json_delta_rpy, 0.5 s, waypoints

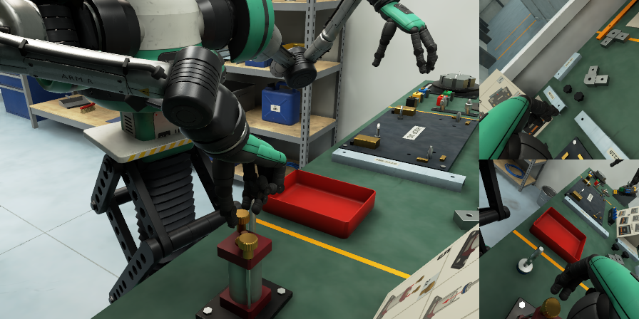R 413 -125 148, 0 -1 -100, -25 97 0, 31, tips 15 24 124, 24 70 125, 6 70 125, -10 40 65, -21 39 59. L 315 447 259, 1 0 -100, -100 0 -1, 96, tips 15 12 123, 21 -106 124, 4 -106 125, -12 -107 122, -28 -104 102. Base. Camera 777 -443 435, -69 60 -40, 66 75 -2

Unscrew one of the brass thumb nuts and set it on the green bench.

{"right": {"position": {"x": -1.8, "y": 0.5, "z": 0.6}, "rotation": {"roll": 0.2, "pitch": 0.0, "yaw": -50.3}, "thumb": {"thumb_x": 0.2, "thumb_y": -0.2, "thumb_z": -0.2}, "index": {"index_x": 0.0, "index_y": 0.1, "index_z": 0.0}, "middle": {"middle_x": 0.0, "middle_y": 0.1, "middle_z": 0.0}, "ring": {"ring_x": -0.1, "ring_y": -0.1, "ring_z": 0.1}, "little": {"little_x": 0.2, "little_y": 0.1, "little_z": 0.3}}, "left": {"position": {"x": -0.2, "y": 0.0, "z": -0.4}}, "base": {"forward": 0.1, "left": 0.1, "turn_left": 0.0}}
